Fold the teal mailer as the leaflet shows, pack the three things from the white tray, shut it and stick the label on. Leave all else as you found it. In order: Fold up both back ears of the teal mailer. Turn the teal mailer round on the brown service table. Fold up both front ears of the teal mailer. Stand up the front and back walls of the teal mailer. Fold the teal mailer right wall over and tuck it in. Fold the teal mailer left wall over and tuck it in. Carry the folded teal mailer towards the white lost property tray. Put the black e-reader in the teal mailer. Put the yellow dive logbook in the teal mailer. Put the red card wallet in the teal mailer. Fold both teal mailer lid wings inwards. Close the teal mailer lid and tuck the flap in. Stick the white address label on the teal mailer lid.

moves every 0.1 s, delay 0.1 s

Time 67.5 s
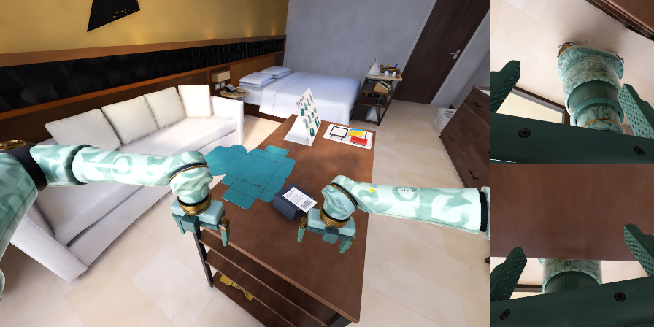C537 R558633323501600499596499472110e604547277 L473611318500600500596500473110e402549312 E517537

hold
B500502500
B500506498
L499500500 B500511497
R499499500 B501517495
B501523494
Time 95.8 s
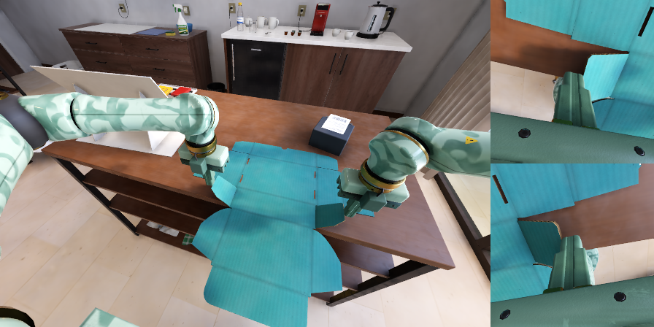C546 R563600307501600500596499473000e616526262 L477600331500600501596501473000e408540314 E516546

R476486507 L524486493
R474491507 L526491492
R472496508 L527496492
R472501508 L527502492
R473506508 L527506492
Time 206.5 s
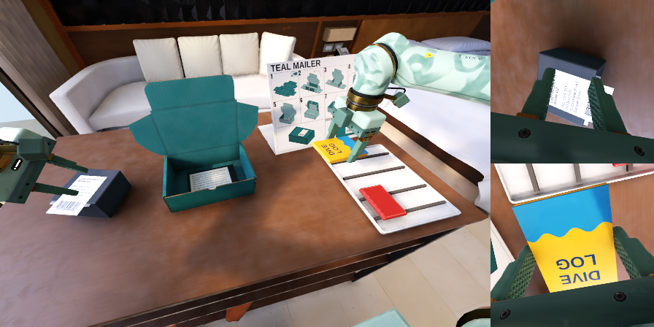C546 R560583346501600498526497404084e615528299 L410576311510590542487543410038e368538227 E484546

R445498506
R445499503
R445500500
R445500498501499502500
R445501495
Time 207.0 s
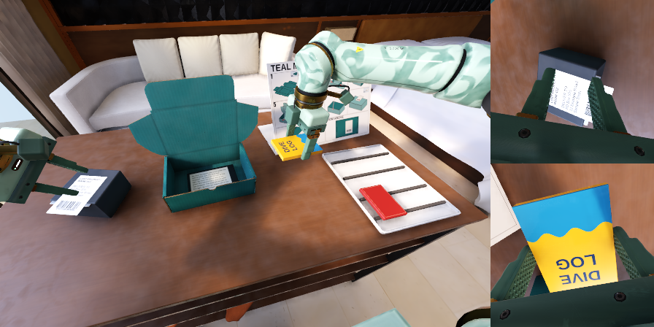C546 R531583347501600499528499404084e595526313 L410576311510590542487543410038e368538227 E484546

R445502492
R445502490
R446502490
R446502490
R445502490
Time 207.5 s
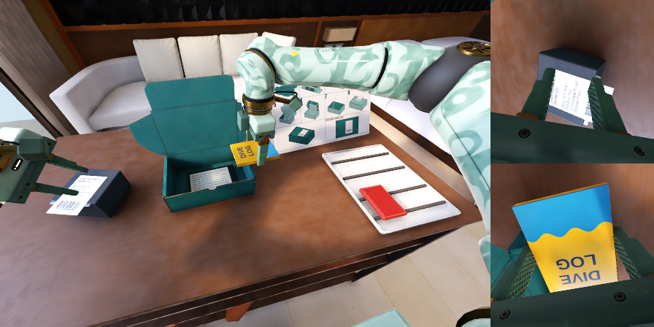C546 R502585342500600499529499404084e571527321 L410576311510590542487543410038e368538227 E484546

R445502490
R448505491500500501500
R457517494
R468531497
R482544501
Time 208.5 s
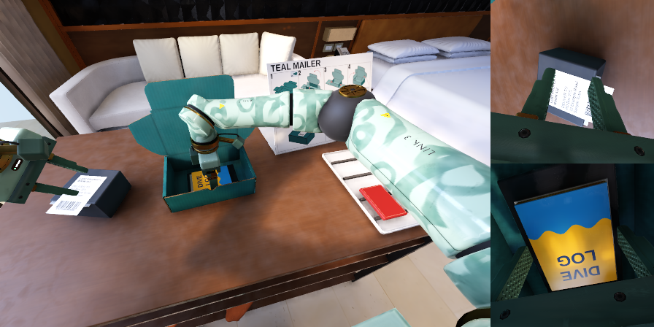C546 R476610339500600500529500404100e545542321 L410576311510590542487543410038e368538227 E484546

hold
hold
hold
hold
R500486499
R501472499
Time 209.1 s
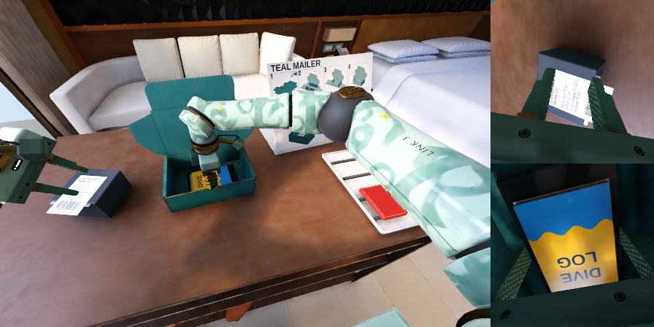C546 R476610339500600500529500404100e545541321 L410576311510590542488543410038e368538227 E484546

R501458498
R504452496499501500500
R515455498499505500500
R529465501500509500500
R543479505500514500500
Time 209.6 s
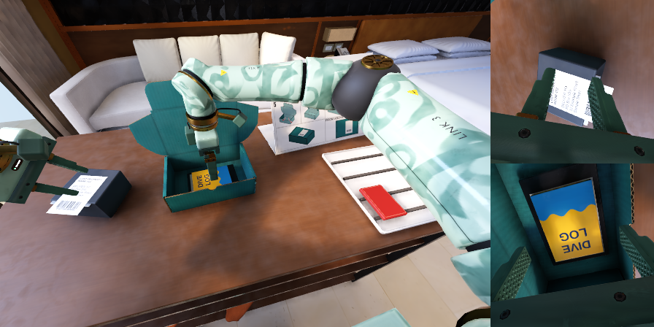C546 R480588339500600500524500403100e553528321 L410576311510590542488543410038e368538227 E484546

R551491507500517500497
R554496508499518499500
R555497508499518499500
R555497508500518499500
R555497507500518499500
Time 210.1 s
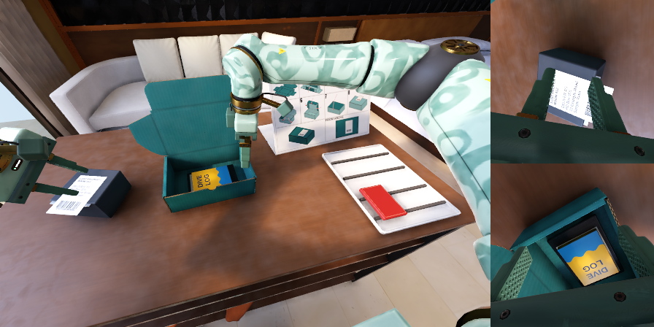C546 R507583343499600500493500400097e579526319 L410576311510590542488543410038e368538227 E484546

R555497506499519500500
R554498504499519500500
R553499501500519499500
R551500497500519499500
R549501493500519499500
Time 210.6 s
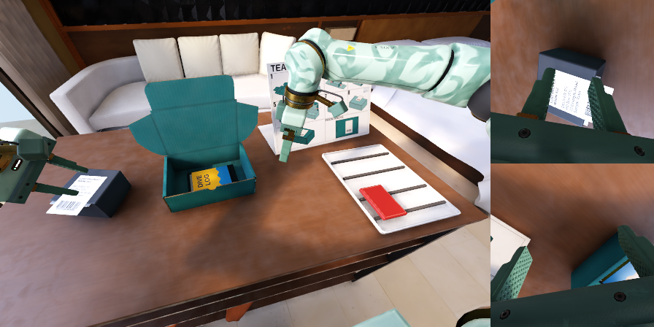C546 R535582345499600500459500409097e602528309 L410576311510590542488543410038e368538227 E484546

R548502491500519499500
R546503488499519499500
R544503485499519500500
R543503483500519500500
R543504482500519499500
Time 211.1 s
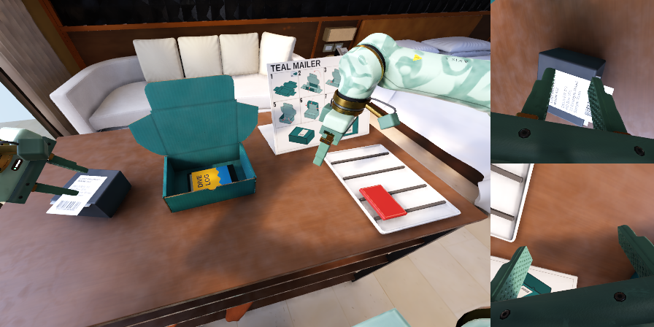C546 R560583339499600500430499429097e621532294 L410576311510590542488543410038e368538227 E484546

R542504482499518499500
R542504483499518499500
R543503483500519499500
R543503482500519500500
R542503482500519500500
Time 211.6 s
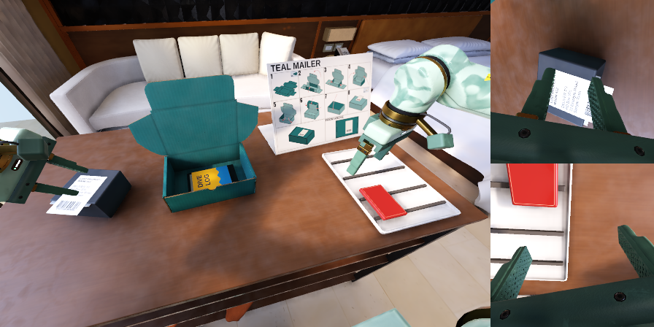C546 R583585330499600501410499457097e633538274 L410576311510590542488543410038e368538227 E484546

R539504484499517499500
R525502490499511499500
R509500496
hold
R500500500
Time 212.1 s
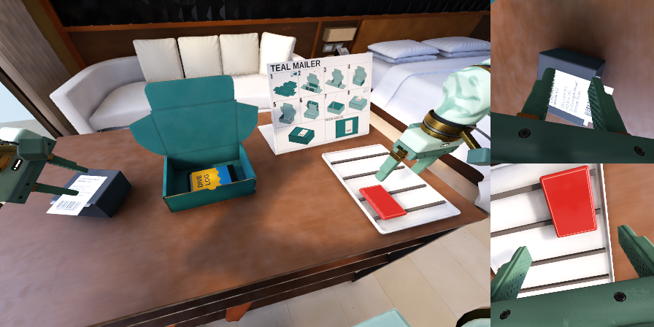C546 R596586324499600500403499476097e636541265 L410576311510590542488543410038e368538227 E484546

R501504499500500500489
R501521494
R502539490500500500495
R502543490
R501538492
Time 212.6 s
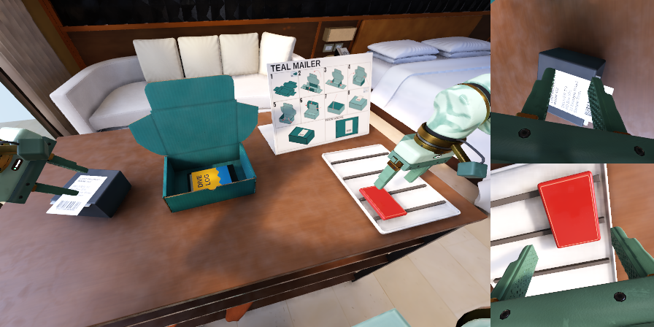C546 R596598322500600499403500476082e637542261 L410576311510590542487543410038e368538227 E484546

R500532495
R500526498
R501514500
R501504500
hold
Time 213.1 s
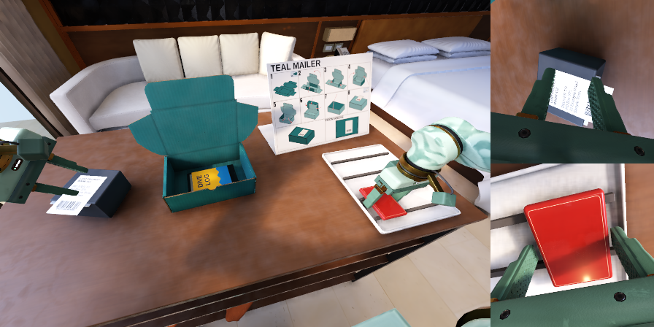C546 R597611320500600500403499476082e637543261 L410576311510590542487543410038e368538227 E484546

hold
R500500499501501500460
R500500499500501500460
R500499500500500500460
R500499500500500500490
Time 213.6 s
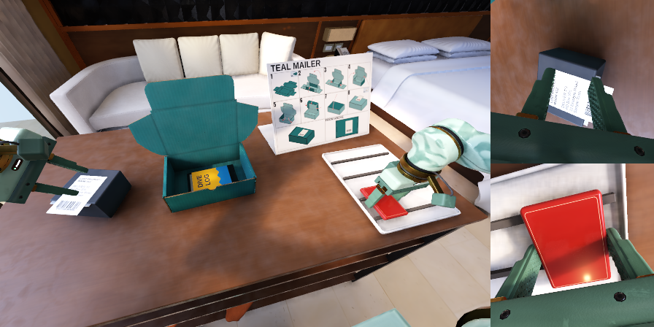C546 R597611320499600500403499477071e637543261 L410576311510590542487543410038e368538227 E484546

R500493500500500500490
R500481499500500500490
R500473499e500502496
R500471499e499502498
R500477500e499500500
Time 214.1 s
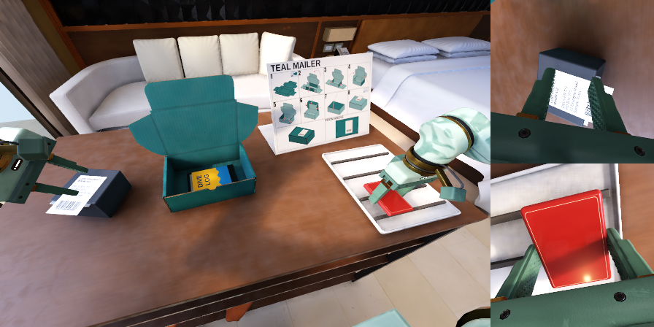C546 R597602320499600500403499477071e637543259 L410576311510590542487543410038e368537227 E484546

Re500499501
hold
R500500500
hold
R498488500500498500500
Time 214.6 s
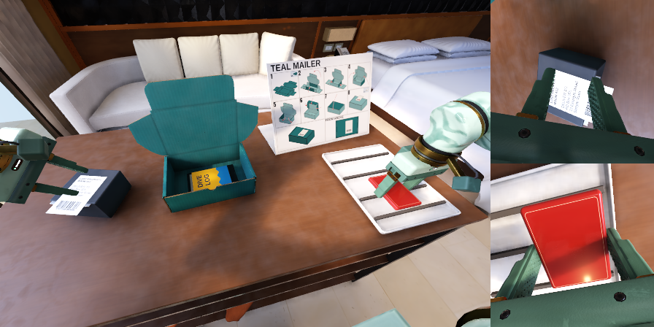C546 R597599320499600500403499477071e637543260 L410576311510590542487543410038e368538227 E484546

R495468502500496500500
R489463505500491500500
R482475509500486500500
R478488511500483500500
R477495512500481500500
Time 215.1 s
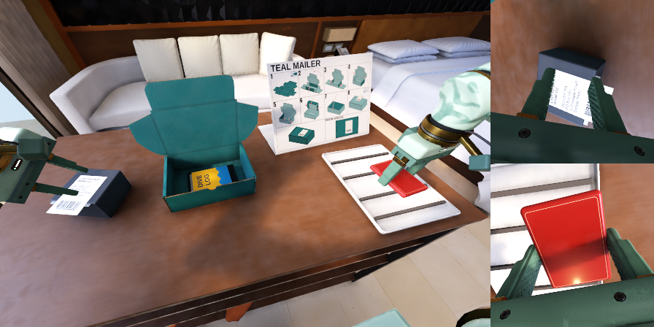C546 R591586323499600500408500461071e635540268 L410576311510590542488543410038e368538227 E484546

R477497512500481500500
R477498511500481500500
R477498511500481500500
R477498511501481500500
R477498512501482500500e489491522
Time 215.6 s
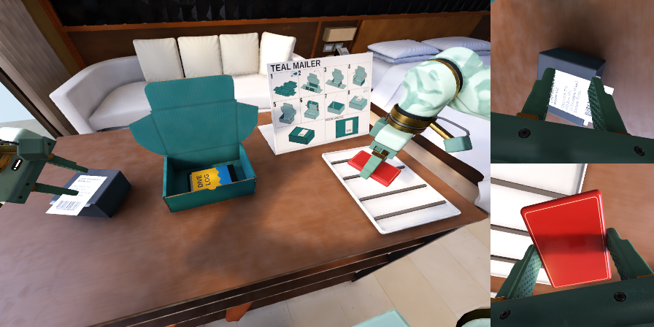C546 R578585329500600500427500431071e630537281 L410576311510590542487543410038e368538227 E484546

R477498512500482500500
R477497511500481500500
R478498511500481500500
R477497511501481501500
R477498511501482501500
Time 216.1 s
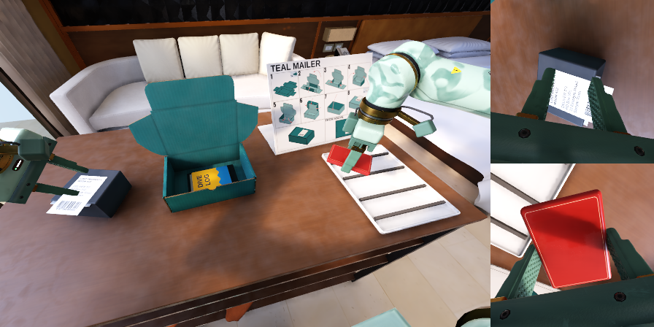C546 R566584336500600500456500410071e622533292 L410577311510590542488543410038e368538227 E484546

R477498512500482500500
R477498512500481500500
R475498511501481500500
R474498510501482500500
R471497510500482500500
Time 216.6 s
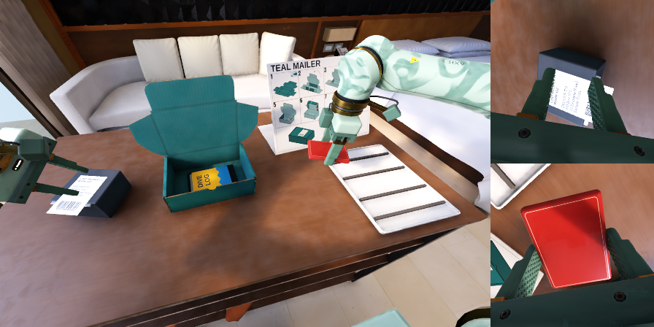C546 R553584342500600500489500401071e612531303 L410576311510590542487543410038e368538227 E484546

R467498510500481501500
R461499508501482501500
R454499505501483500500
R449500502500487500500
R447501497500491500500
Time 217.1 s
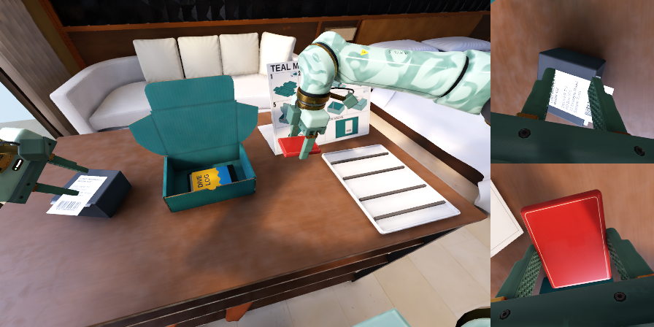C546 R532583347500600500522500403071e594528314 L410576311510590542487543410038e368538227 E484546

R447502493
R447502491501499501500
R446502490
R446502490500500501500
R447502489
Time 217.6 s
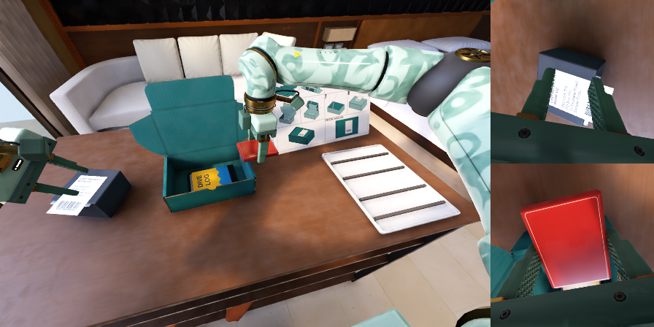C546 R503585343500600500528500404071e569529321 L410576311510590542487543410038e368538227 E484546

R447502489
R450508491
R457519494
R470533498
R486545502
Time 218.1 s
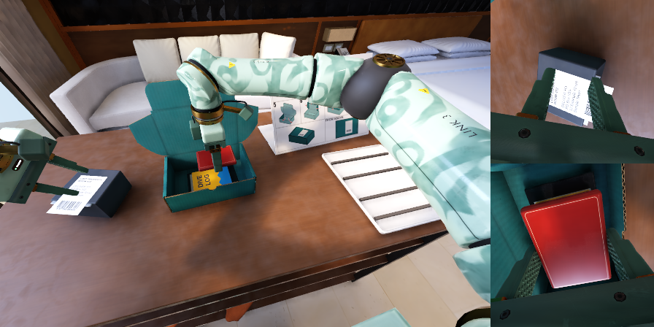C546 R477591338500600500529500404071e546534321 L410577311510590542488543410038e368538227 E484546

R497544504
R501532503
R502517501500501500516
hold
R501501500
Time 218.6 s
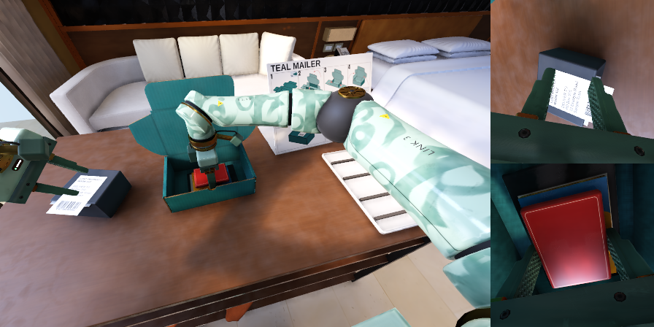C546 R475608339500600500528500404087e544543321 L410576311510590542487543410038e368538227 E484546

hold
hold
hold
R500487499 L502499503502507503503
R501472499 L504498508504514507505
R501459497 L506498509505517508500
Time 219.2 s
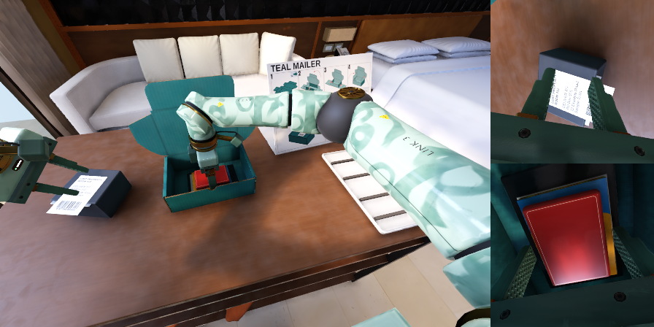C546 R475604339500600500528500404087e545539321 L411576312510590543480544412043e368538229 E484546

R504453497501499501489 L506498509505517508500
R517457499503496503500 L506498509505516508500
R532467503505492506476 L506498509505516508503
R543480507507489508500 L507497509505516508500
R548489508509488509486 L506497510505517508500
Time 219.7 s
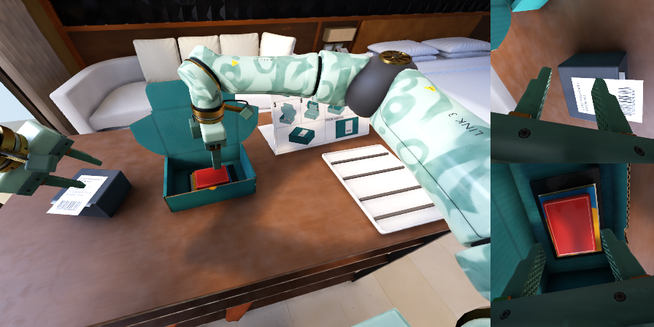C546 R484584340493600505536508407062e563529322 L414576317510588547448545428046e370540233 E484546

R550492509509488509500 L505498509505517507500e501500504
R550492509509487509487 L506498509505516507503
R545493511509487509500 L506498509506516508500
R540494513510488508490 L506498509506516508500
R531494518511489508500 L505498509505516508500
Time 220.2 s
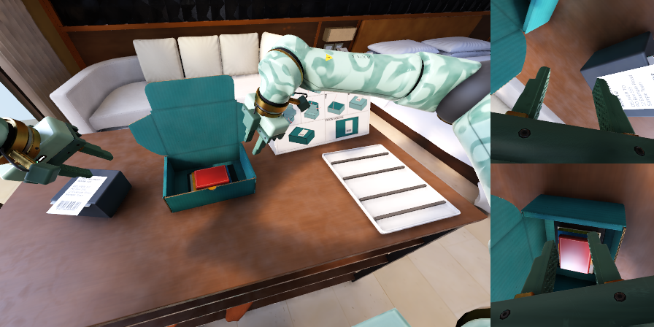C546 R509580345473594518553531421025e596532313 L417575323513585552422541452049e370540236 E484546

R523494522511489508491 L506498509505516508503
R516495526512489508500 L506498509505516507500
R512496528513490508493 L505498508505516507500
R508496529513490508500 L505498508505517508500
R506495529513490508493 L506498509505517508503
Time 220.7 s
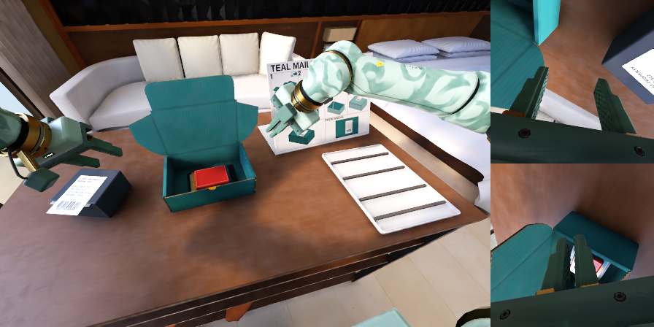C546 R519577359454583531561555442007e608538306 L419574328517582554407531482052e372542239 E484546

R505495529513490508500 L506498509505516508500
R505495528512491507500 L506499509505516508500
R504497517508495505500 L507499508505516508500
L506498508505516507503
R500499500 L506497508506517507500
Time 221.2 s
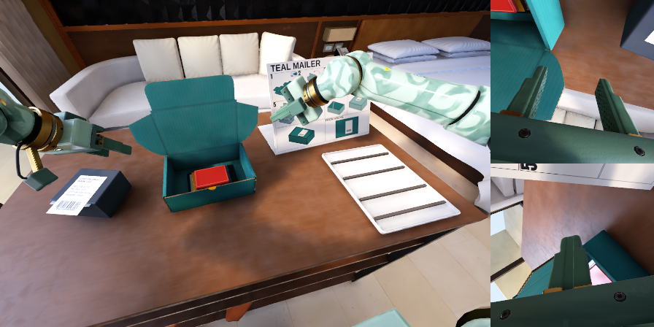C546 R521576371440571537560571463000e610542304 L423574333521581555402516514058e374544243 E484546

L506498508506517507500
L506499508505516508500
L505498508505515508500
L503498505503509505500
L501499501501503501503
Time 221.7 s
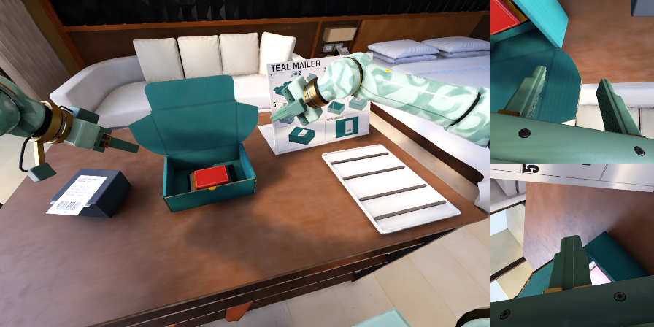C546 R521576371440571538560571463000e610542304 L426573337526579555410500543058e376546247 E484546

hold
R500499499
hold
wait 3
R499499499
hold
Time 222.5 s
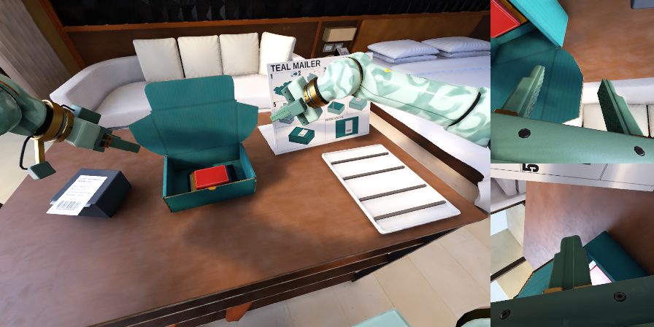C546 R521576371440571538560571463000e610542304 L426573338527579555410500544061e376546247 E484546

hold
hold
R488500506500499500500 L506499511
R477500513 L512499522500500500497e512497521
R474501513500502500500 L514501526500499500500
